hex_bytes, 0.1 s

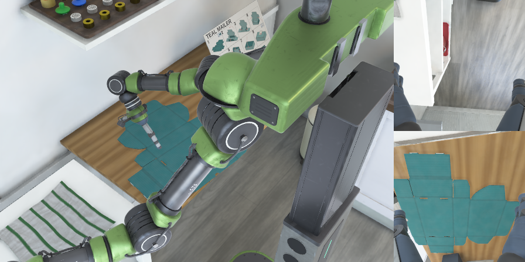R -217 1192 1153, 0 100 0, -76 0 65, 126, tips 0 -102 127, 12 102 129, -12 102 129. L -390 1208 429, -2 100 1, 77 2 -64, 126, tips 0 102 127, 12 -102 129, -12 -102 129. Base. Camera 2221, 0 71 70, 100 0 0

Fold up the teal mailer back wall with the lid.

7448847F47DC87B8460008008078118007EB8128007EB8129177718708C67DF7860008007EA807800800800800800800800800800
